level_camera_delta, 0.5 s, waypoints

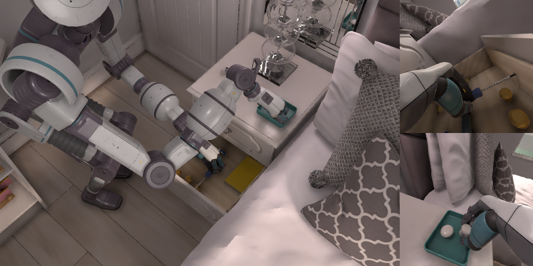R 260 1308 993, 20 95 24, 76 0 -65, 26, tips 22 34 153, 35 79 155, 9 81 155. L 16 1644 940, 20 97 -16, -77 26 59, 25, tips 21 -34 153, 33 -77 154, 9 -80 154. Base. Camera 2018, -2 82 57, 100 3 0

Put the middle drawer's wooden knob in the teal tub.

R457458535500499500513t499495501i498509499m500508500 L499499498500500500485t506461484i498516495m499518492 B500500500
